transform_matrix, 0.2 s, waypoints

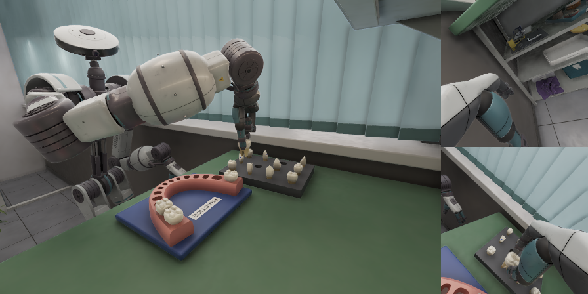R 788 -148 1243, 1 0 -100, 2 100 0, 14, tips 22 34 153, 23 83 154, 9 55 79. L 353 126 846, 0 0 -100, -100 0 0, 119, tips 21 14 152, 30 -130 154, 6 -130 154. Base. Camera 933 -763 1423, -33 89 -30, 94 34 -4
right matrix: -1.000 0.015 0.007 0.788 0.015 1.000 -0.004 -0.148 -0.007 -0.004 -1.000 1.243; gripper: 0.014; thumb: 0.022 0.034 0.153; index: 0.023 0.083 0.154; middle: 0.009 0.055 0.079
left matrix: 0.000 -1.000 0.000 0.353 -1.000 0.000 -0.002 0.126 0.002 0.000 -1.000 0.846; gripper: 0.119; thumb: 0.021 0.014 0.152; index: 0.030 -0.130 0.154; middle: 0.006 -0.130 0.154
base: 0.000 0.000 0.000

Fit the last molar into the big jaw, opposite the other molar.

right matrix: -1.000 -0.019 -0.001 0.757 -0.019 1.000 -0.007 -0.189 0.001 -0.006 -1.000 1.242; gripper: 0.000; thumb: 0.024 0.056 0.147; index: 0.027 0.062 0.148
left matrix: 0.000 -1.000 0.000 0.353 -1.000 0.000 0.000 0.126 0.000 0.000 -1.000 0.846
